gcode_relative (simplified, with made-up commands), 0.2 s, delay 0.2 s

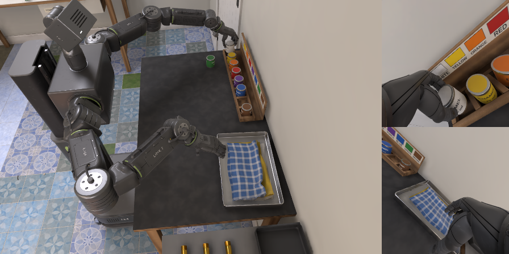R 500 -291 151, 5 0 -100, 100 0 5, 72, tips 13 -3 104, 17 82 105, 3 82 105, -11 82 102, -23 82 89. L 705 442 77, 9 1 -100, -99 -10 -9, 39, tips 13 -13 104, 17 -65 105, 3 -63 106, -11 -57 102, -23 -59 92. Base. Camera 431 -829 998, 1 62 -79, 100 -8 -5

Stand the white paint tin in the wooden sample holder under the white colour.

T1 G91 G1 X0.0 Y0.0 Z0.0 A0.0 B0.0 C0.0 S72.8
T2 G91 G1 X-0.1 Y-1.1 Z-0.1 A0.0 B0.0 C0.0 S23.8
